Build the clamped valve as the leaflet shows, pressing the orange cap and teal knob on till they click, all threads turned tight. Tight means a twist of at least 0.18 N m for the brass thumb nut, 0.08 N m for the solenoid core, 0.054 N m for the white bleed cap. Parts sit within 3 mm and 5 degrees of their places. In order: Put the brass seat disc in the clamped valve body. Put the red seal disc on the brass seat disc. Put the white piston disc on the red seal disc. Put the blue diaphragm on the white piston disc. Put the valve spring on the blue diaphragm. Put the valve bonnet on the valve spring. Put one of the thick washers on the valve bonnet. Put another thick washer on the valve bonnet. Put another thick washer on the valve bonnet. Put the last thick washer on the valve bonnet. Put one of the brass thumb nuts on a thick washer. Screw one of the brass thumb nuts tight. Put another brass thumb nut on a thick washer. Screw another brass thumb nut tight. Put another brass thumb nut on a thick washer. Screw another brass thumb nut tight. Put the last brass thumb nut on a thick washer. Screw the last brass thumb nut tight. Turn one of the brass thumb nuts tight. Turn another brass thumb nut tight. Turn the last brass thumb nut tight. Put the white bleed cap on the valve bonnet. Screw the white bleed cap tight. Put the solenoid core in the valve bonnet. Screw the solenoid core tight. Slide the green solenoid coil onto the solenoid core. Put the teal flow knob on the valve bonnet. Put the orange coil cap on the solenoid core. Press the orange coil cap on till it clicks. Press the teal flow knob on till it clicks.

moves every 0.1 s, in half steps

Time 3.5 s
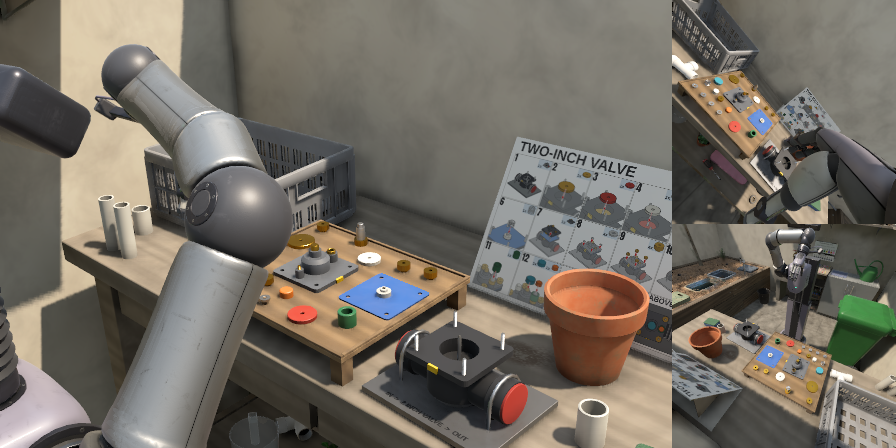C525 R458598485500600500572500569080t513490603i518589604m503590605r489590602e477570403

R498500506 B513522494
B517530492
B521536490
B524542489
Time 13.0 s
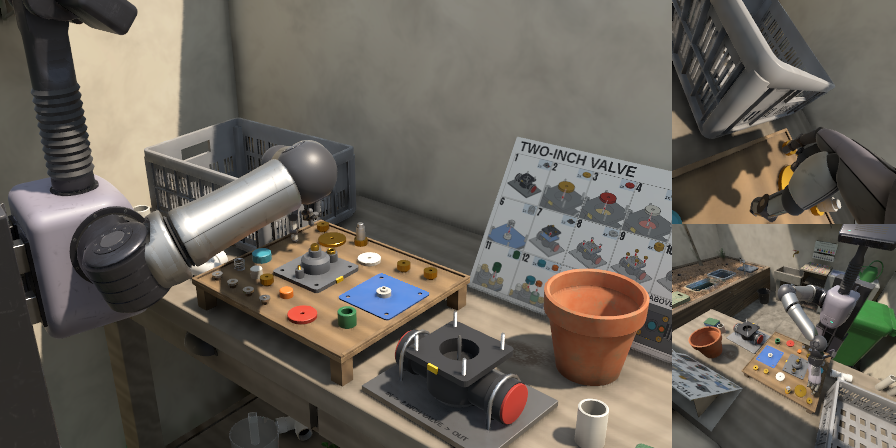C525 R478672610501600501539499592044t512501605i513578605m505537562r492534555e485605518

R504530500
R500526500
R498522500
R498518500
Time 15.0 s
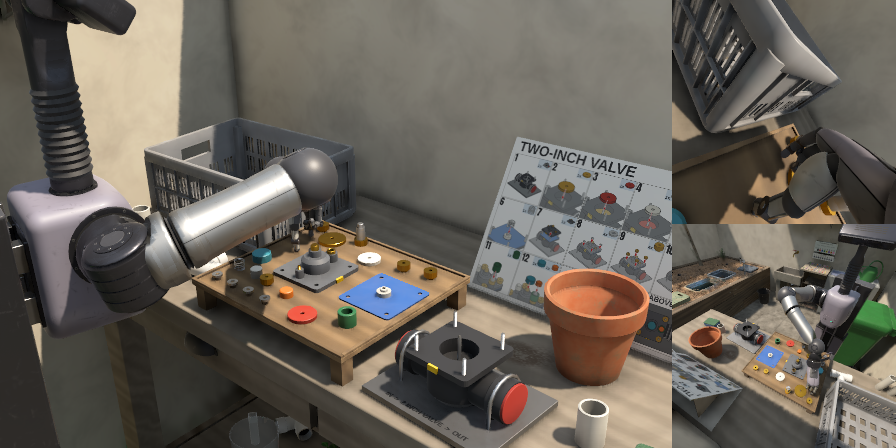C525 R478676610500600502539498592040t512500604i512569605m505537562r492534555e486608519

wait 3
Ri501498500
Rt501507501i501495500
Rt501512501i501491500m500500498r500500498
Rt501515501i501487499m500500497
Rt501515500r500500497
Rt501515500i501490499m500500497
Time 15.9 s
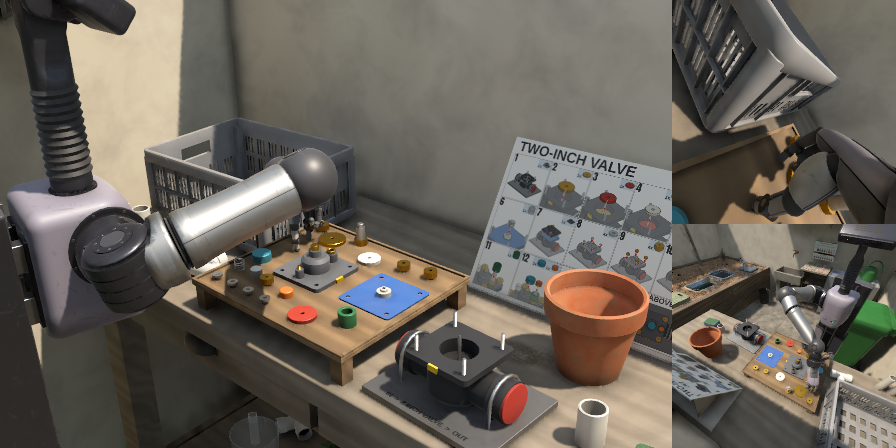C525 R478676610500600501539499592032t511503604i513559605m505537560r492534553e486608519

Rt502516499i501494499m500500497r500500498
Rt502516499i501495499r500500498
Rt502517499i500496499m500500497r500500498
Rt502517499i500496499r500500498
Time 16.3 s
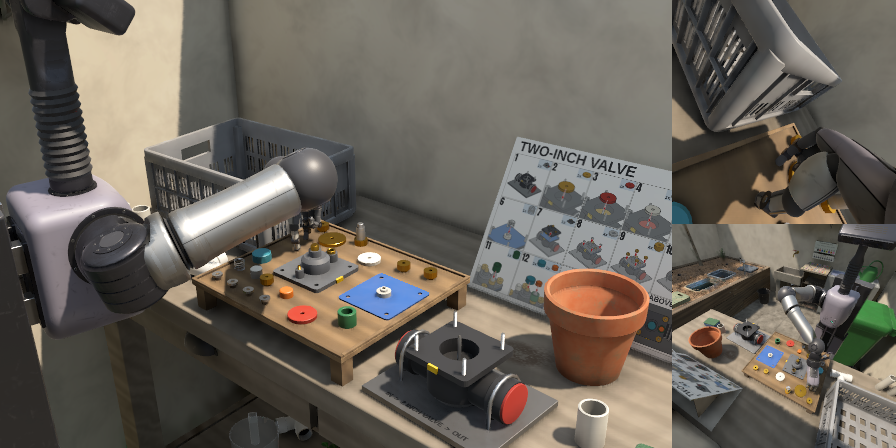C525 R477676610500600501539499592024t512508604i514553603m505537556r492534551e486608519

Rt502516499i500496500m500500498r500500498
R500502504500500500500t501515499i500496500m500500498r500501498
Rt501514498i500496499r500501498
Rt501513498i500496499m500501498
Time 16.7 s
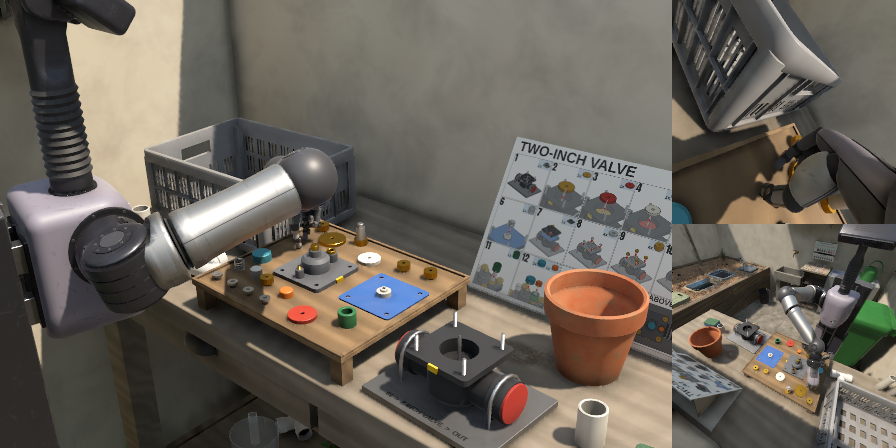C525 R477676610500600500539500592012t512518604i514548603m505537554r492535548e486608519

Rt501511498i500496499r500501499
Ri500496500r500501499
Rt500506499r500501499
Rt500505500i500496500
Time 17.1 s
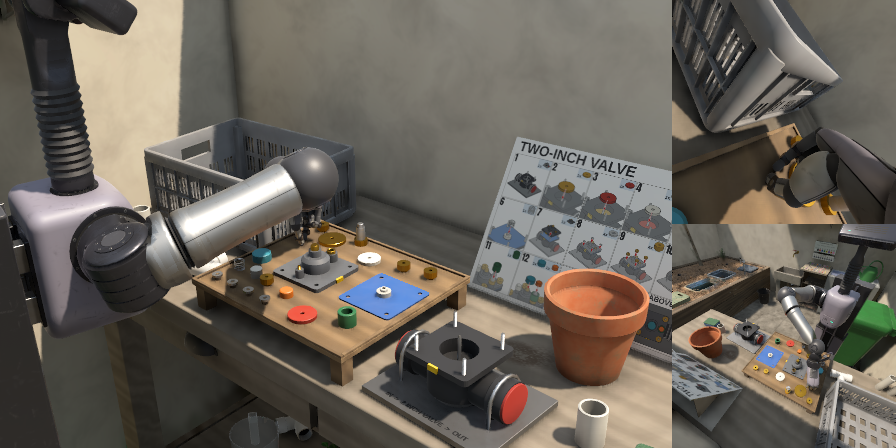C525 R478676610500600500539500592001t513528602i514544603m505538552r492536547e486608519

Rt500504500i500496499
Rt501505500i501495499
Ri501496499
R500500500t500505499
Rt500505499i500496499
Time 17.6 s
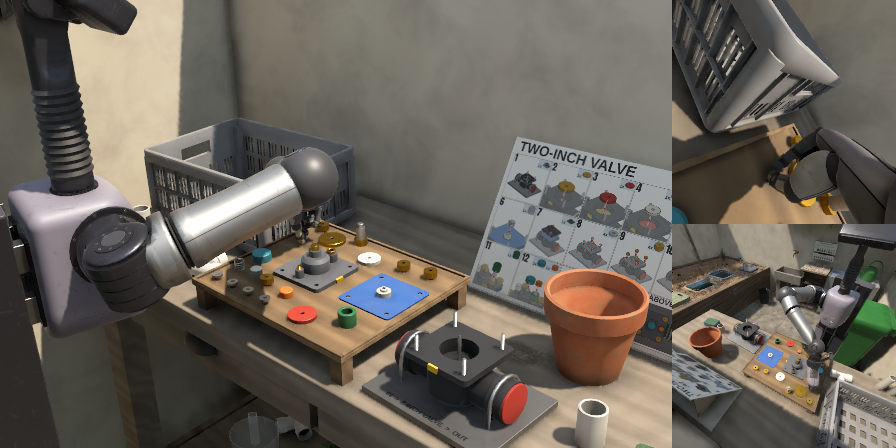C525 R478676610500600501539499592000t513531603i515540603m505538552r492536547e486608519

Rt500506499i500495499
Rt500506498
Rt500504499i501497499r500501499
Rt499500500i500502500m500500501r500500501
R500494500t499500502i499508502m500499510r500498509
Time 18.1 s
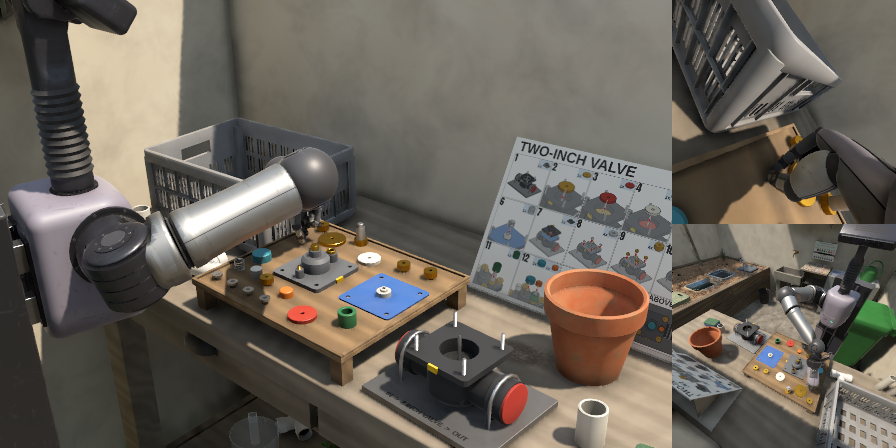C525 R478676610500600501539499592000t513531603i515541604m505538553r492536546e486608519

R500484500t499498502i498509502
R502470502t499492501i498512501
R508456502t500495500i499506500m500500502
R520454505t500493500i499508500m500500501
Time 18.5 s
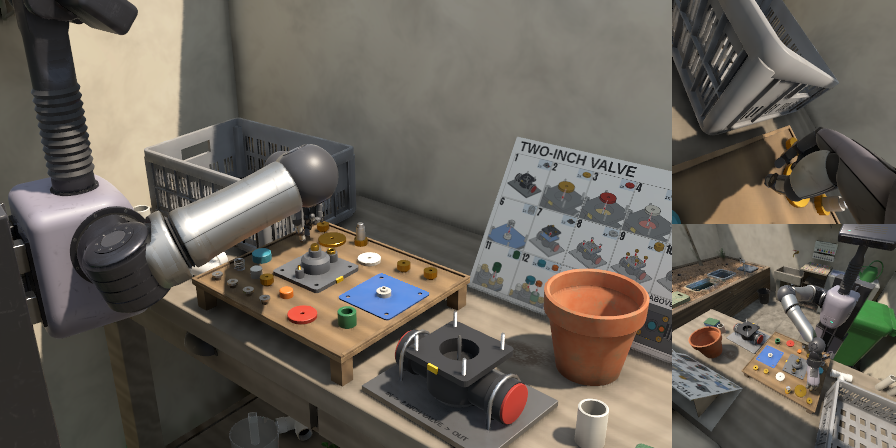C525 R478673610500600501539499592005t512526605i513552605m505537562r492534555e485606518

R534460506500498500500t500491500i500510500
R542470509i500508500
R543480511500496500500t500491500i500509500
R537486510t500495500i500505500
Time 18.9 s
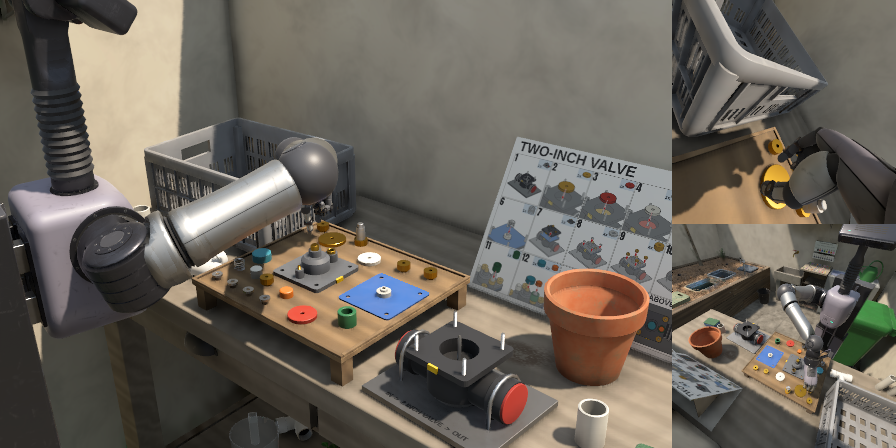C525 R484668611500600501538500592019t512518605i513561605m505536563r492534555e486605517

R532490508t500493500i500507500
R526492506500498498500t500494500i500506500
R520494503t500487500i500513500
R512496503t500488500
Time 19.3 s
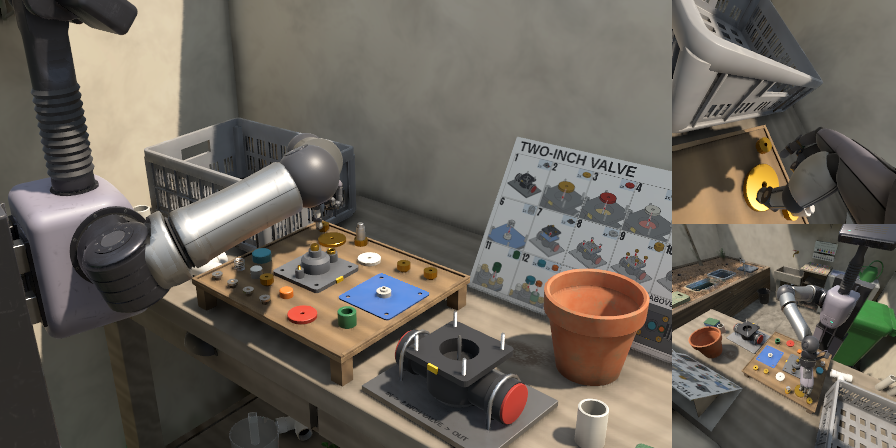C525 R489666613500600501537499593032t512509605i513571605m505536563r492534555e486606517

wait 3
R498498500
hold
hold
R504498494
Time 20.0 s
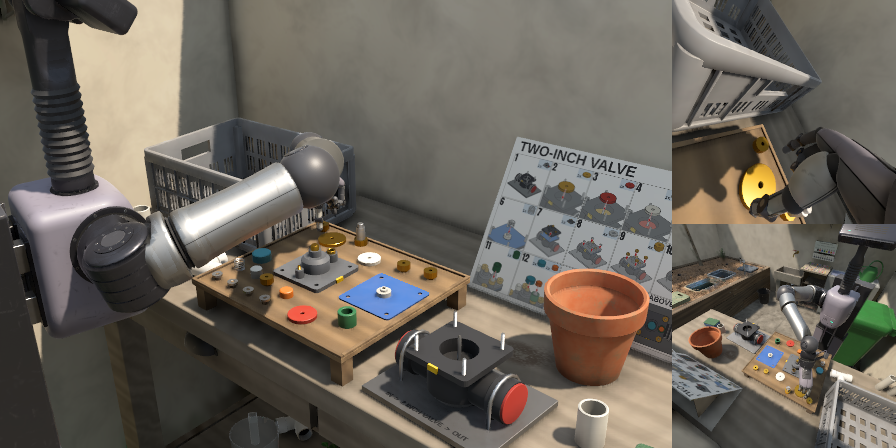C525 R490666613500600501537499593044t512500605i513578605m505536563r492534555e486606517

R509496490
R511496487
R509496489502500500500
hold
